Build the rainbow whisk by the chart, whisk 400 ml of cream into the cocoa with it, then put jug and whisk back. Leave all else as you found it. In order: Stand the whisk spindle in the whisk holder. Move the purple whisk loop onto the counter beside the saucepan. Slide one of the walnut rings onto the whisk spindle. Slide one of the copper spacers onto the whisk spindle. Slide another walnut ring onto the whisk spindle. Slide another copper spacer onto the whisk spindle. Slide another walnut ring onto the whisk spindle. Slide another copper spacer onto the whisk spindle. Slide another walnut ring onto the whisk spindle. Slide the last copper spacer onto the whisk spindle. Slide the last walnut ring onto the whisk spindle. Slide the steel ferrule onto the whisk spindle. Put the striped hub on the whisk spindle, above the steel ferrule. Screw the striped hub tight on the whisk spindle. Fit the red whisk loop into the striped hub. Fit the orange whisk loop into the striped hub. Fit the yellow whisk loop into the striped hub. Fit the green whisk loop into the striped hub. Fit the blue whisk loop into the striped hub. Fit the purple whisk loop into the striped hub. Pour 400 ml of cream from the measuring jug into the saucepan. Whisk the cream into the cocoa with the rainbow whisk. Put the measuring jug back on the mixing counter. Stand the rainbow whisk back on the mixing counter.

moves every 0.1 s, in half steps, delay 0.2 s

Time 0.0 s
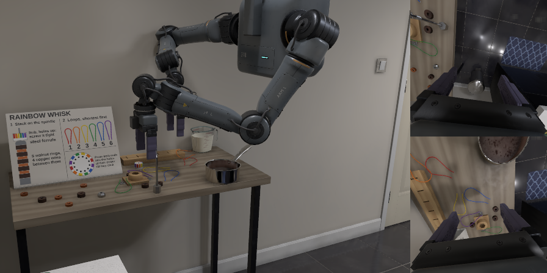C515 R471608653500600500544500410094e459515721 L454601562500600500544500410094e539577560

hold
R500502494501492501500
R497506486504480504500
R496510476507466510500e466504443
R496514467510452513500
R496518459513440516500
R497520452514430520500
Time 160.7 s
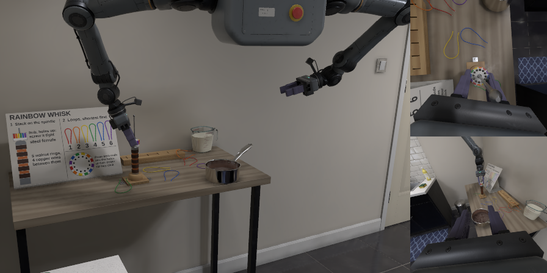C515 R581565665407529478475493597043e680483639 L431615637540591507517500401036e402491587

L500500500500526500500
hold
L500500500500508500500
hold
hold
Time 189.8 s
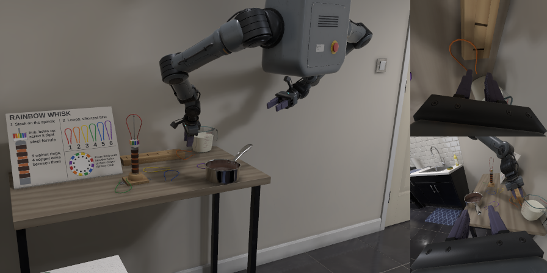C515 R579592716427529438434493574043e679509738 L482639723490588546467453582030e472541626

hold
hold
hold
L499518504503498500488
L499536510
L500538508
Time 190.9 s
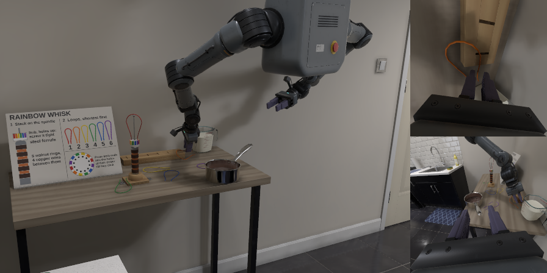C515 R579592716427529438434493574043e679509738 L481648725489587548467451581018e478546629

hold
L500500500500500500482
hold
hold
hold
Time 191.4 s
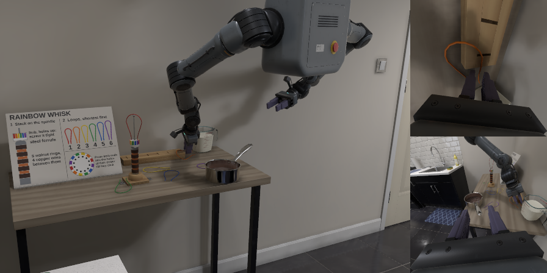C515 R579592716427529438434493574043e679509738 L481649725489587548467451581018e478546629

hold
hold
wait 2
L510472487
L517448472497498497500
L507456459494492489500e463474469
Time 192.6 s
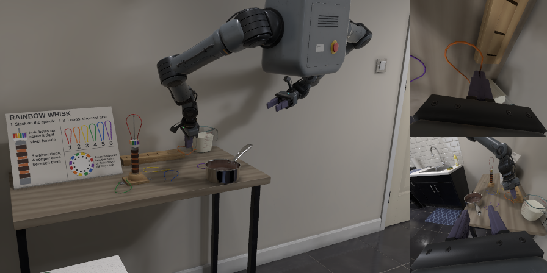C515 R579592716427529438434493574043e679509738 L481642712502592539447468578001e469543619

L479518456490476465500
L485516467493484473500
L490520482496490482500
L494526491499494490500
L499528496
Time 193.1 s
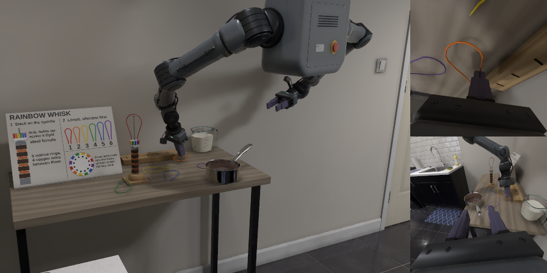C515 R579592716427529438434493574043e679509738 L474647700525591532425497566001e470546615

L500526497
L499516499
hold
hold
hold
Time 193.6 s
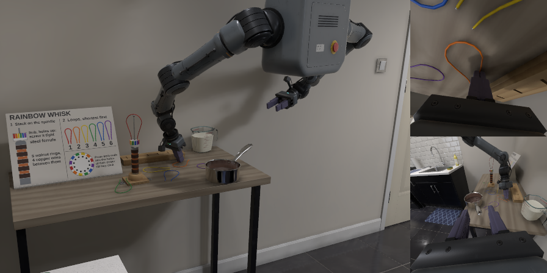C515 R579592716427529438434493574043e679509738 L474653699527591533424500565001e472548617

L501500501500500500515
hold
hold
hold
L500496500
L500472497500498500500
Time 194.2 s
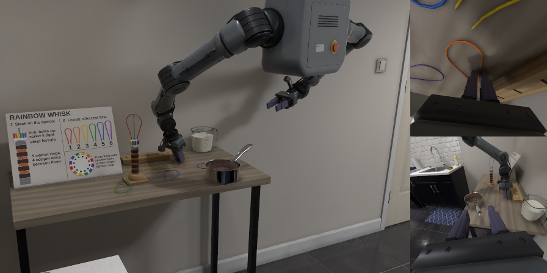C515 R579592716427529438434493574043e679509738 L474653699527591533424499565016e472548617

L499450493500492500500
L497460477500480500500
L502480465499468499540e476498431
L503492460499464499540
L502492465500466500540
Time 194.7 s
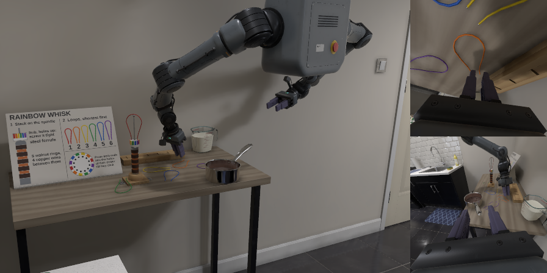C515 R579592716427529438434493574043e679509738 L474645696523591535417499556016e466546605

L502494473500476500540
L501496484501484499540
L500498494501492499537
hold
L500500500
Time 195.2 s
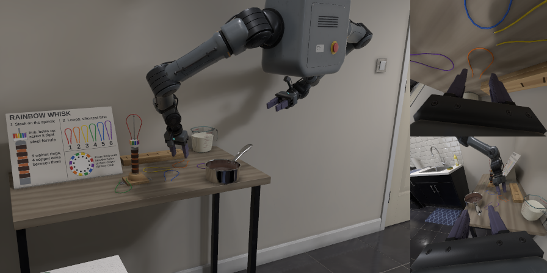C515 R579592716427529438434493574043e679509738 L474643689515590540406500534056e465547594

hold
hold
hold
L500522500
L500540500499500501500
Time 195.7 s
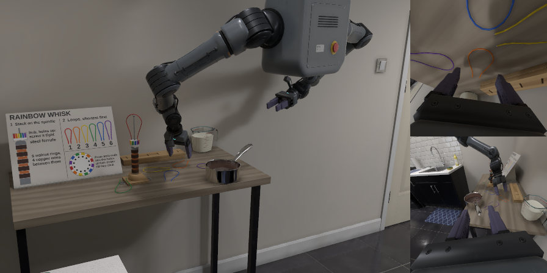C515 R579592716427529438434493574043e679509738 L474643689515590540406500534080e465547594

L503538500
L501526501500502500497
L500522500
L499520499
L501512499
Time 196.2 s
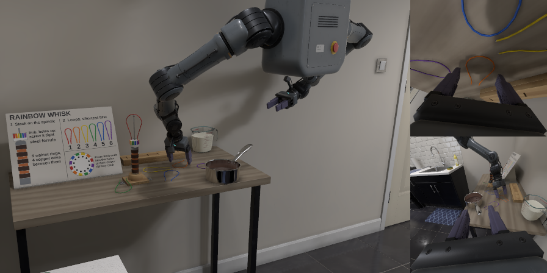C515 R579592716427529438434493574043e679509738 L474652689515591539406500535080e468551597

hold
L501502499500500500479
hold
L499502501
hold
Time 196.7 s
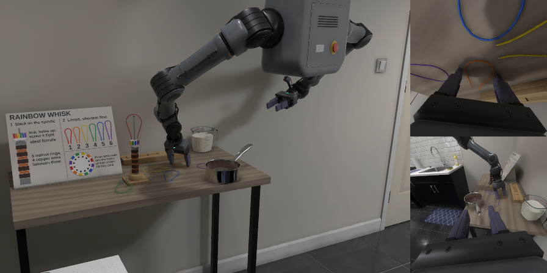C515 R579592716427529438434493574043e679509738 L475653688515591539406500535065e468551597

hold
hold
L500470500
L500438497499502501500
L496422484494512506500
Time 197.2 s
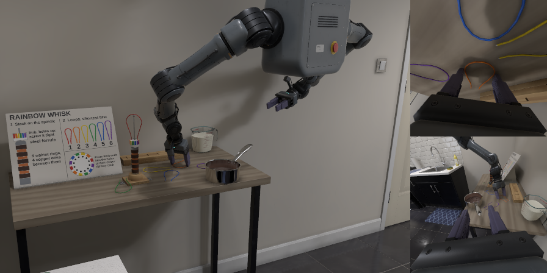C515 R579592716427529438434493574043e679510738 L475651689515591539406500535065e467550596

L496424473490522510500e469448489
L495424458482534515500
L492424443476546521500
L488418431472556525500
L485410425470562530500
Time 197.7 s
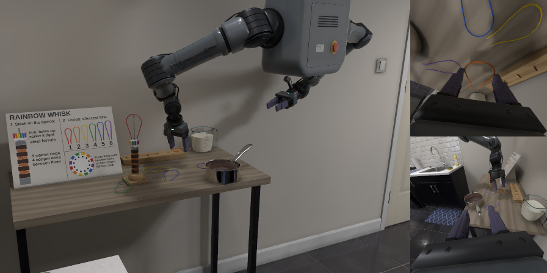C515 R579592716427529438434493574043e679509738 L473630679511596525419494558065e459536593

L479406425472564534500e474416514
L473406428474564537500e474392514
L469412435479562538500e480386508
L465420442483558537500e487396499
L469434452489550531500e494410491
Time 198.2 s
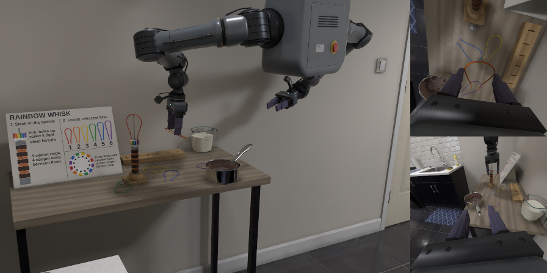C515 R579592716427529438434493574043e679509738 L467604660485599503468493594065e453512595

L473448465493542527500e500422489
L472452472498540527500e503436477
L470452470501540527500
L465444467506546531500
L458440469508554534500
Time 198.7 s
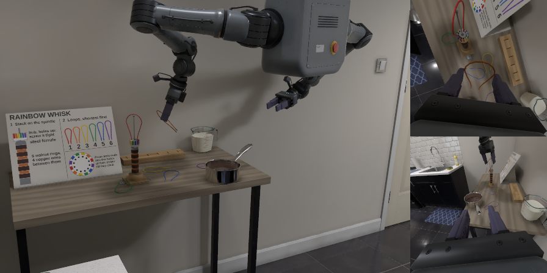C515 R579592716427529438434493574043e679510738 L459589650460591510512494599065e452493587

L459448473510550530500
L466458480511540526500
L470462484513536521500
L470464487514536520500
L468464487515538518500
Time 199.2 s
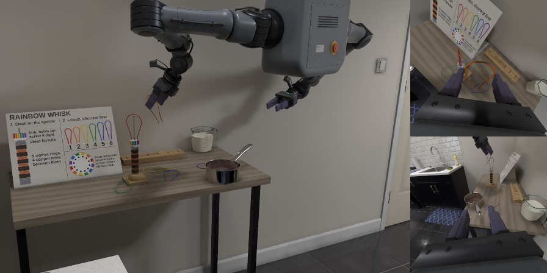C515 R579592716427529438434493574043e679510738 L449575643448577538554495584065e461499548

L466464489518538518500
L466464489520538520500e592526411
L462462487523542520500
L456456484524548521500
L462460484524546521500
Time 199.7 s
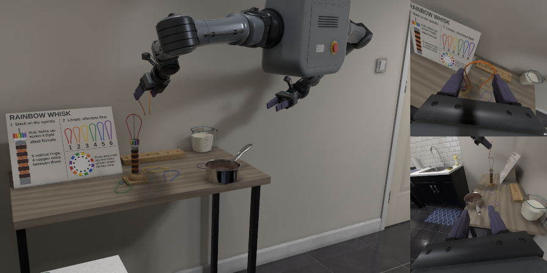C515 R579592716427529438434493574043e679509738 L439565639455559567581495558065e485508519

L470470487520536517500
L480498491513524510500
L490526496506512506500
L499526499
hold
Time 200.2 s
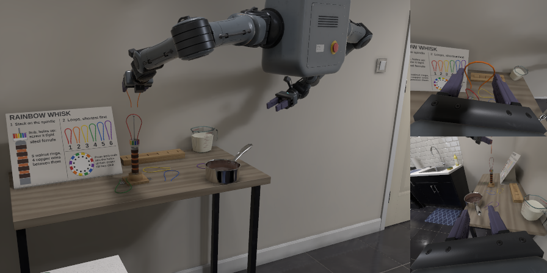C515 R579592716427529438434493574043e679509738 L432562636471543586595501532065e491509515

L500502500
hold
hold
L497510500500502500500
L494522500
L497530500500502497500e489504508
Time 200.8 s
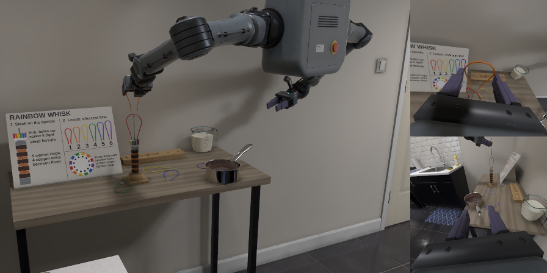C515 R579592716427529438434493574043e679509738 L432564636471542586595501532065e490509516

L500536500e486498508
L500548500e474488517
L500562500e465484524
L500566500e457484531
L500568500e457496537
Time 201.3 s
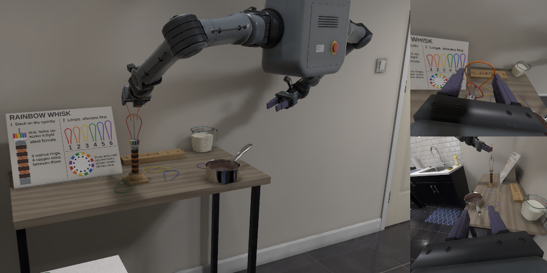C515 R579592716427529438434493574043e679509738 L432576636473543586595500531065e484507520

L500560500e463502531
L500550500e470506530
L501532499
hold
L500502500
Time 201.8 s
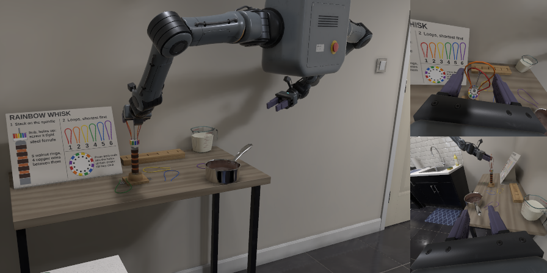C515 R579592716427529438434493574043e679509738 L432591636472543586595500531065e475507528

hold
hold
hold
L500504500500496503500
L501508499500492503500
L503514500
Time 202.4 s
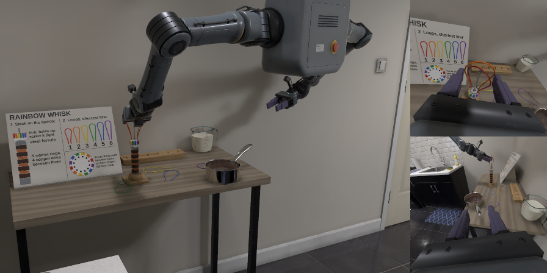C515 R579592716427529438434493574043e679509738 L432591636472543586595500531065e475507529

L500516500500498500500
L500512500
L500504500
hold
hold
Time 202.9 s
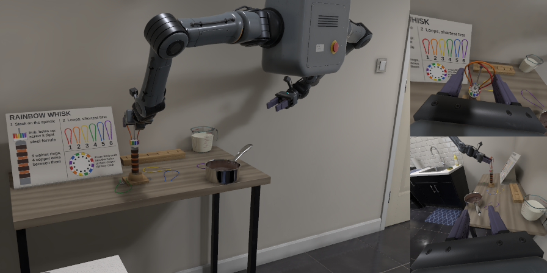C515 R579592716427529438434493574043e679509738 L432594636469542585594501534065e473508531

L500500500500500500510
hold
hold
hold
hold
hold
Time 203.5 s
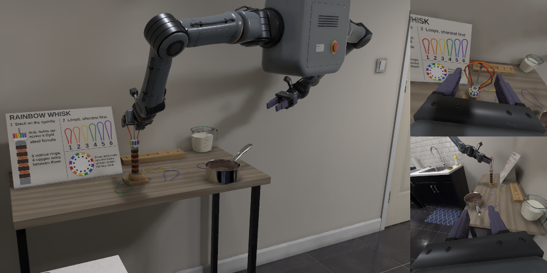C515 R579592716427529438434493574043e679509738 L432594636469543585594501534075e473508531

L499494504
L494480511
L493470516
L494468517501500499500
L497478511
L499490504
hold
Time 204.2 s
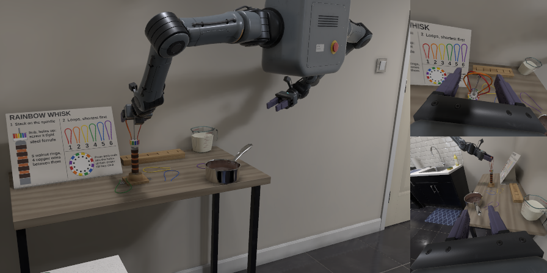C515 R579592716427529438434493574043e679509738 L431588640469542585594500534075e474507529

hold
L500500500500500500478
hold
hold
hold
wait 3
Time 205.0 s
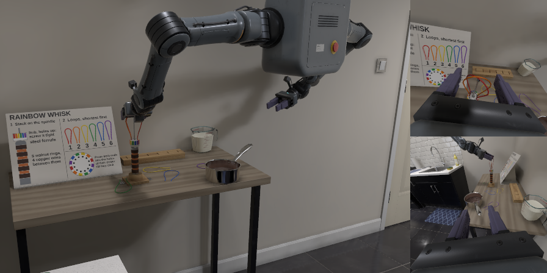C515 R579592716427529438434493574043e679509738 L431588640469542585594500535063e474507529

hold
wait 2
L499508501
L499516501
L501524499
L503530494
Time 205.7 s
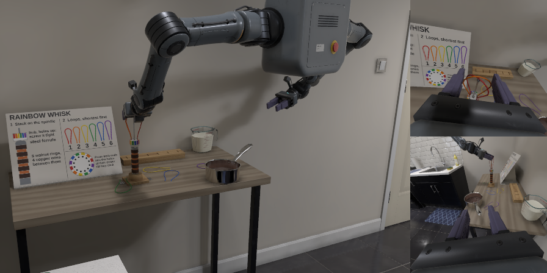C515 R579592716427529438434493574043e679509738 L430588641469541586594500534062e474507530

L504530493
L506528494
L507518493
L507508493
L506496494
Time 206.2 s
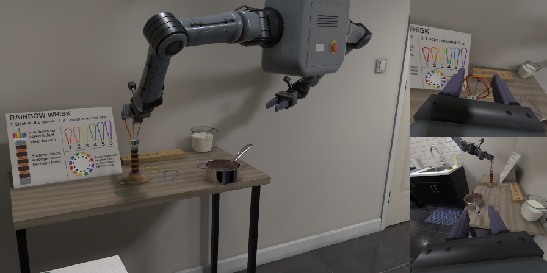C515 R578592716427529438434493574043e678509738 L430588641468540586594500535062e473508530

L503488497
L499486501
L499492501
L500496500
L500498500501500501500
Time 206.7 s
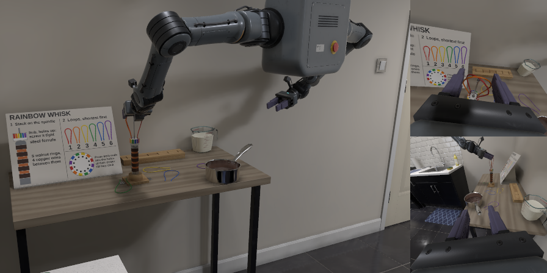C515 R579592716427529438434493574043e679509738 L431586640469543585594500534062e475507528

hold
hold
L500506500
L500512500500500500518
hold
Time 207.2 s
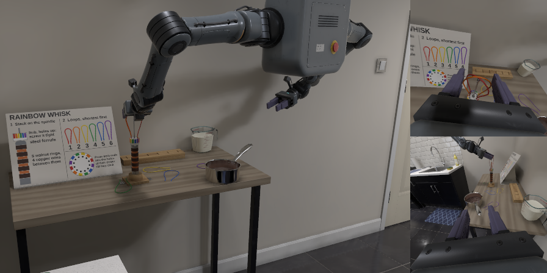C515 R579592716427529438434493574043e679509738 L431587640469542585594500534062e475507529

hold
hold
hold
hold
L501500496
L513490465
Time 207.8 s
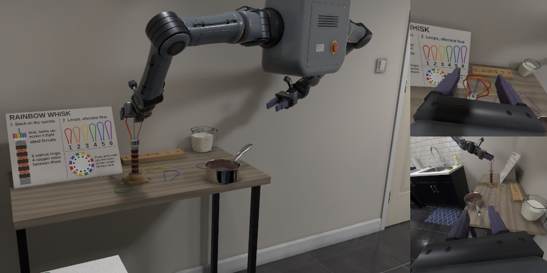C515 R579592716427529438434493574043e679509738 L431588640469542585594500534080e474507529

L527484436499498499500
L543500441490488493500
L554526472482474484500
L561554513473462476500
L565574540468454470500
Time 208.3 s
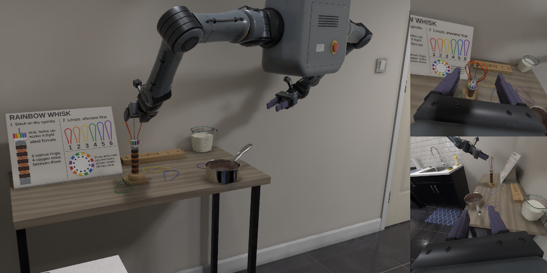C515 R579592716427529438434493574043e679509738 L439588629463550578590498544080e484504520

L559576546469454472500
L549570541472460474500
L541566538473462473500e429546610
L527560541477462474500e436550617
L515558541482464473500
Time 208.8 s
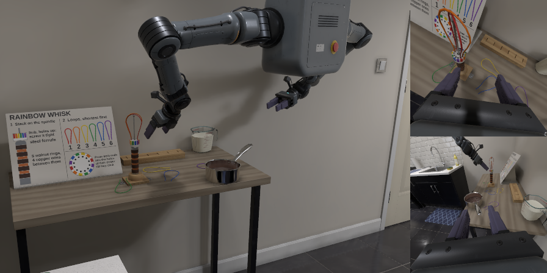C515 R579592716427529438434493574043e679509738 L454608640456579543564494577080e464513543

L508556542482464470500
L496568552480458463500
L483580565480448455500
L473578569485448453500
L466570565490452456500
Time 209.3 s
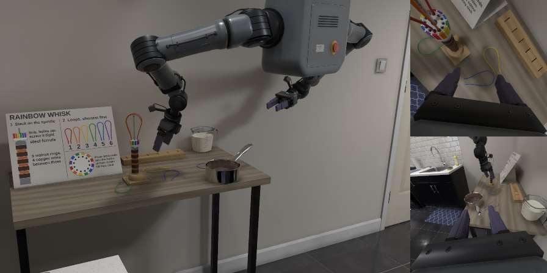C515 R579592716427529438434493574043e679509738 L455627654473595514527494596080e455526580

L466562556492458460500
L467552552495464466500
L473542544496470473500
L480528528497480483500
L486516514497488492500
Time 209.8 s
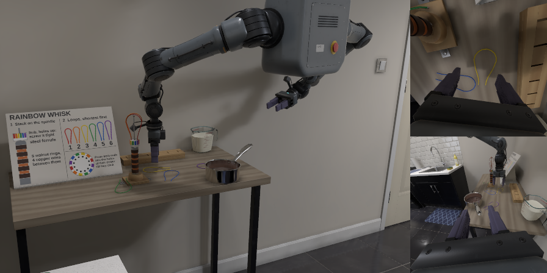C515 R579592716427529438434493574043e679509738 L447643670506600502487499599080e462536608

hold
L497502500
L499500499501500501500
hold
hold
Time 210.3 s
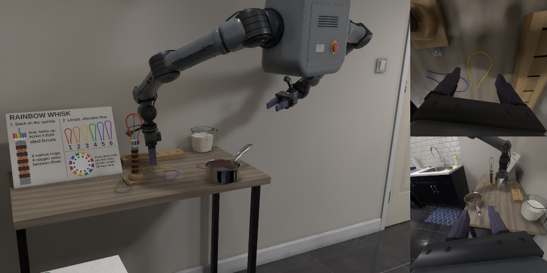C515 R579592716427529438434493574043e679509738 L446645672510599502482500598080e464537613

L500520500500502500497
L499538499500502500497
L501538499500502500500
L500526503
L499520501
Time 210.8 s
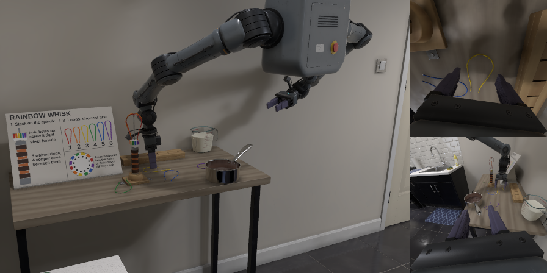C515 R579592716427529438434493574043e679509738 L446651671510599502483500599077e467541616

L500518500
L501512499
L500504500
hold
L500502500500500500480
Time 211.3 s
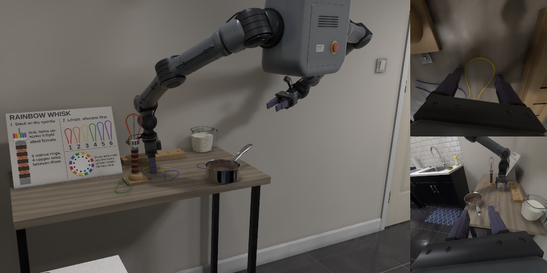C515 R579592716427529438434493574043e679509738 L445654671510599502483500599077e469543618

hold
hold
hold
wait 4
L500470500
L501436501501502501500
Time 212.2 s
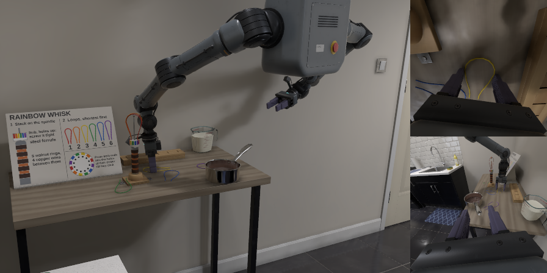C515 R579592716427529438434493574043e679509738 L445654672510599502483500599065e469543618

L501414510504508504500
L510410518506514509500e465450459
L521404533510520516500e468446464
L527400541513526521500
L527398544514530523500
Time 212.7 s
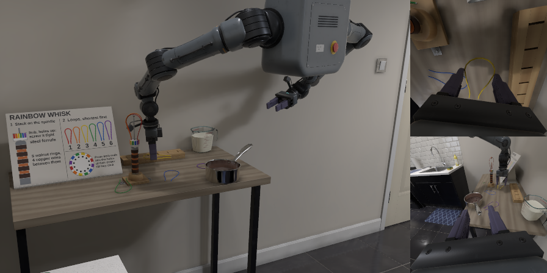C515 R579592716427529438434493574043e679509738 L447635675504600505491495600065e459530607

L528398545515530521500
L529396547518530521500
L528396548518530521500
L528396548518530518500
L531396548520530517500
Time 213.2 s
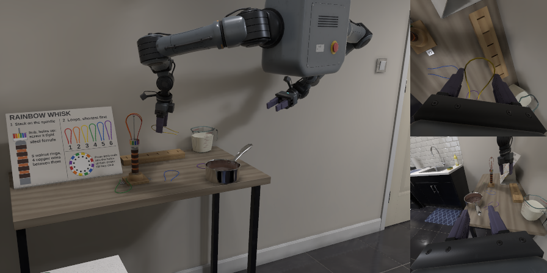C515 R579592716427529438434493574043e679509738 L455606687486597522522481596065e455519601

L531396548523530517500
L532396547524530516500e494460489
L532398547523528514500
L529406544521526513500
L522428534517520509500
